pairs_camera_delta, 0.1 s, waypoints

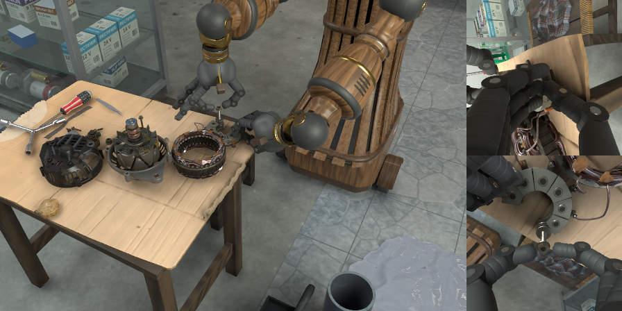R -37 -116 1136, 2 74 67, -98 16 -15, 17, tips 0 -18 128, 23 102 129, 0 16 131, -23 102 129. L 29 -55 1115, -54 -2 84, 36 90 26, 0, tips 0 7 144, 23 -4 145, 0 -7 147, -23 -7 147. Camera 1242, -2 -73 -68

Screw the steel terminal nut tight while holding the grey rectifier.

R: position x=+0 y=+0 z=+0 rotation rx=+0.0 ry=-2.2 rz=-2.0 grip=-14 thumb thumb_x=+0 thumb_y=+6 thumb_z=+0 index index_x=+0 index_y=-1 index_z=+1 middle middle_x=+0 middle_y=-9 middle_z=+0 ring ring_x=+0 ring_y=+0 ring_z=+0 | L: position x=+0 y=+1 z=+1 rotation rx=+0.5 ry=+0.3 rz=-0.8 thumb thumb_x=+0 thumb_y=-2 thumb_z=-1 index index_x=+0 index_y=+1 index_z=+1 middle middle_x=+0 middle_y=+3 middle_z=-1 ring ring_x=+0 ring_y=+3 ring_z=-1
